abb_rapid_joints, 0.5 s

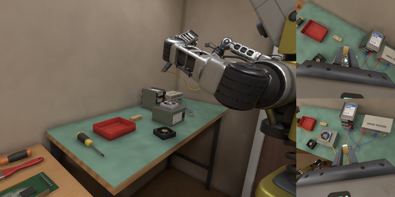R joints 100 48 -73 70 -76 80 -23, 593 -250 1133, 41 47 -78, 75 -66 0, 17. L joints 106 -3 -82 53 -119 105 84, 597 38 1131, 48 35 -80, 59 -81 0, 17. Torso joints 380. Base. Camera -167 590 1184, 84 -50 -23, -50 -87 5
T_ROB_R: MoveAbsJ [100.0,48.0,-73.5,70.4,-75.8,79.7,-23.3], vmax, fine, tool0;
T_ROB_R: g_MoveTo 16.8;
T_ROB_L: MoveAbsJ [106.1,-2.6,-81.6,53.2,-119.3,105.1,83.8], vmax, fine, tool0;
T_ROB_L: g_MoveTo 16.8;
Set_torso [380.4];
Set_base [0.0,0.0,0.0];

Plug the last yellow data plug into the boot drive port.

T_ROB_R: MoveAbsJ [100.1,47.7,-73.5,70.5,-76.0,79.7,-23.0], vmax, fine, tool0;
T_ROB_R: g_MoveTo 0.7;
T_ROB_L: MoveAbsJ [106.0,-2.2,-81.5,53.7,-119.3,105.0,83.9], vmax, fine, tool0;
T_ROB_L: g_MoveTo 0.0;
Set_base [-2.3,0.1,-7.8];
